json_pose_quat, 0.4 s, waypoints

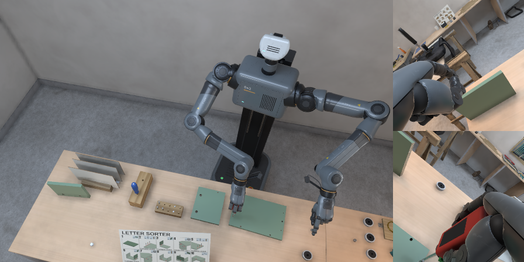R 583 83 216, 3 -1 -100, 98 19 3, 35, tips 17 20 123, 26 70 125, 6 72 125, -14 65 121. L 561 420 341, 14 4 -99, -96 -26 -14, 0, tips 36 -77 95, 30 -110 121, 6 -40 65, -13 -38 59. Base. Camera 1145 111 1638, -51 -23 -83, -41 91 0
{"right": {"position": [0.583, 0.083, 0.216], "rotation": [0.014, 0.636, 0.772, 0.006], "gripper": 0.035, "thumb": [0.017, 0.020, 0.123], "index": [0.026, 0.070, 0.125], "middle": [0.006, 0.072, 0.125], "ring": [-0.014, 0.065, 0.121]}, "left": {"position": [0.561, 0.420, 0.341], "rotation": [0.056, -0.792, 0.607, -0.043], "gripper": 0.000, "thumb": [0.036, -0.077, 0.095], "index": [0.030, -0.110, 0.121], "middle": [0.006, -0.040, 0.065], "ring": [-0.013, -0.038, 0.059]}, "base": [0.000, 0.000, 0.000]}

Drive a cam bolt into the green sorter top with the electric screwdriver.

{"right": {"position": [0.584, 0.083, 0.209], "gripper": 0.020, "thumb": [0.022, 0.062, 0.107], "index": [0.023, 0.038, 0.111], "middle": [0.006, 0.050, 0.116], "ring": [-0.015, 0.063, 0.120]}, "left": {"position": [0.560, 0.420, 0.342]}}
